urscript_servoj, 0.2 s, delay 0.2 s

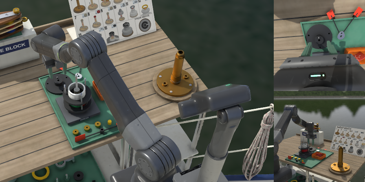R joints -15 65 49 0 65 15, 733 115 85, 0 0 -100, 0 -100 0, 52. Torso joints 522. Base. Camera -601 515 1580, 56 -34 -76, -46 -89 6
servoj([-0.2651, 1.1428, 0.8614, -0.0017, 1.1322, 0.2620])
rq_move(134)
set_torso([0.522])
set_base([0.000, 0.000, 0.0000])

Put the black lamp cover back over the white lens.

servoj([-0.2660, 1.2040, 0.8597, -0.0017, 1.0723, 0.2631])
set_base([0.000, 0.000, 0.0005])
